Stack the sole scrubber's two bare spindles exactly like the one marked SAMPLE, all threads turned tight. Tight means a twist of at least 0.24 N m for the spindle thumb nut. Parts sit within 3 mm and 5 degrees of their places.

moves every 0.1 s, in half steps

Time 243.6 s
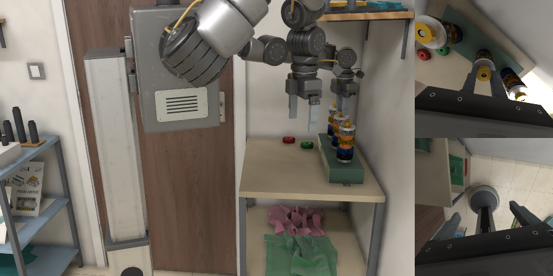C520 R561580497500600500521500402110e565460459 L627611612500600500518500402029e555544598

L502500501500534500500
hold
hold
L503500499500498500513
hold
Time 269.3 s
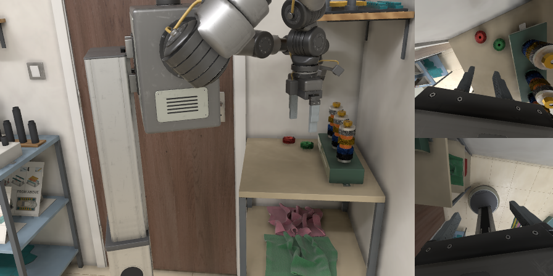C520 R562581497500600500521500402110e565461459 L599602653477597508573523435042e545541619

hold
hold
hold
hold
hold
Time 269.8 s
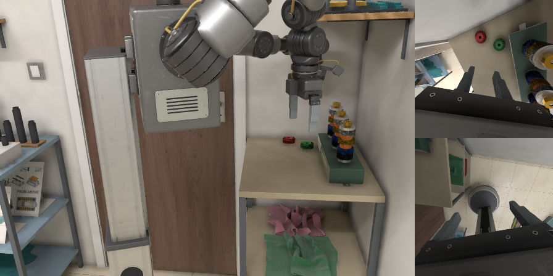C520 R562581497500600500521500402110e565461459 L599602653477597508573523435042e545541619

done
